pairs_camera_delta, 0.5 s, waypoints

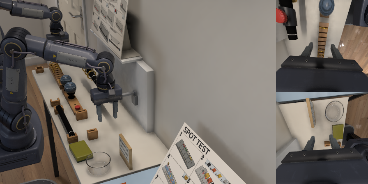R -117 94 1467, 1 88 47, -92 19 -34, 50. L -419 -196 2045, 1 89 46, -92 20 -35, 62. Base. Camera 954, -2 -88 -47

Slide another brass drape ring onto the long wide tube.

R: position x=+0 y=+0 z=+0 | L: position x=-39 y=+27 z=+109 rotation rx=+0.4 ry=-0.1 rz=+0.1 | base forward=+0 left=+0 turn_left=+0.0
